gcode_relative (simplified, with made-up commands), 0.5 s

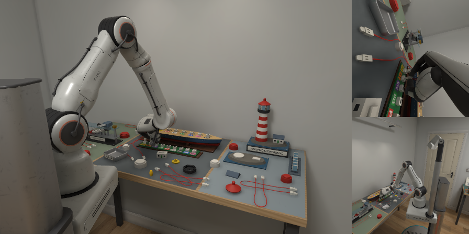R 638 -136 40, 65 -8 -75, 35 91 20, 0, tips 23 53 154, 26 80 156, 9 65 88, -15 61 78, -32 60 71. Base. Camera -574 -410 534, 95 11 -29, 11 -99 -2

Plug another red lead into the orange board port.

G91 G1 X-0.6 Y0.5 Z-5.1 A0.4 B0.1 C-0.3 S0.0
M100 (thumb) -0.6 -0.3 1.1
M100 (index) 0.2 -0.8 0.1
M100 (middle) 0.0 -1.0 0.9
M100 (little) 0.2 -0.3 1.2
